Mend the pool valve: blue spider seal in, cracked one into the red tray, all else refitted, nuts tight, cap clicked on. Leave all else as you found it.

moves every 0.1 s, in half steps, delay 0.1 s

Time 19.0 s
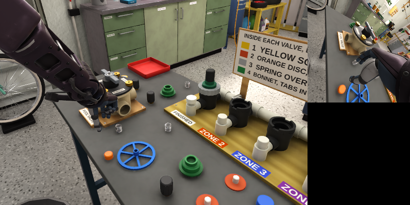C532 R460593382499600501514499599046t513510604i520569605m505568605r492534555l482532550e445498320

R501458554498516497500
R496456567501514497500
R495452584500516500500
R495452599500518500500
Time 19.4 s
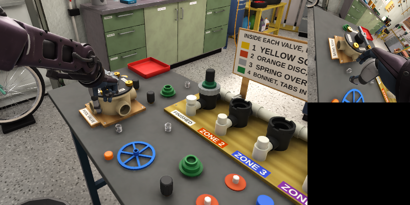C532 R460584394500600500523500597046t513510604i520569605m505568605r492534555l482533550e439508315

R495456603500518500500e511576550
R495460606500518500500e507592567
R494464609502518499500
R493478604502516499500
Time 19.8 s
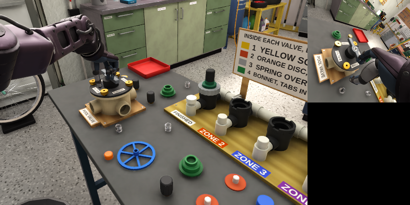C532 R459576415499600500536500593046t513510604i520569605m505568605r492534555l482533550e441523325

R494494597500514500500
R495516570500512500500
R497534540502508499500
R498536516
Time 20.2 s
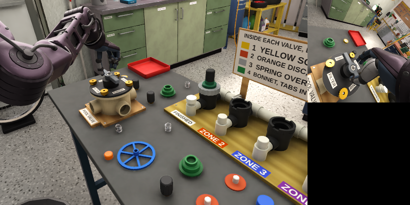C532 R458577432499600500545501589046t513510604i520569605m505568605r492534555l482533550e441539343

R497528502t500504500i500497500m500497500
R497516499t500505500i500495500m500495500
Rt500505500
Rt500504500i500495500m500495500
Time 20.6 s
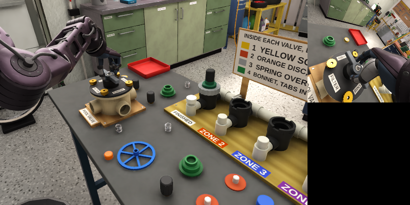C532 R458582433500600501545500589039t513513604i520565605m505565605r492534555l482533550e438542345

Rt500504500i500495500m500495500
Ri500495500m500495500
R498500501t500504500i500495500m500495500
Rt500499500i500495500m500498500
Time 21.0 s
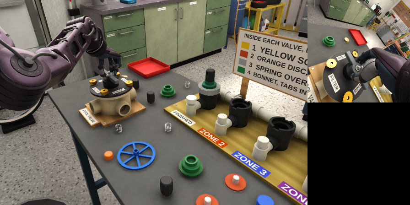C532 R458582433500600501545500589031t513517604i520560605m505560605r492534555l482533550e438542345

R498500501t500502500i500499500
Rt500510498i500497499m500496498r500500498l500501499
R498494501t501517496i499494498m500493497l501500498
R498480501t501518495i499492498m499492497r500500497
